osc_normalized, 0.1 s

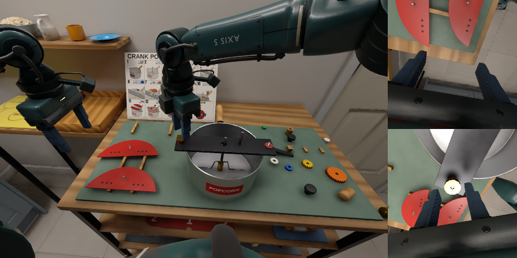R 436 100 1023, -1 1 -100, -75 -66 0, 38. L 364 360 1032, 0 -1 -100, -100 -8 0, 78. Base. Head 9 41. Camera 113 13 1312, 75 12 -65, 16 -99 0

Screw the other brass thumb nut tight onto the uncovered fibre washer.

[0.000, 0.000, 0.000, 0.000, 0.000, 0.000, 0.31, 0.000, 0.000, 0.000, 0.000, 0.000, 0.000, -0.41, 0.000, -0.011, 0.016, 0.000, 0.000]
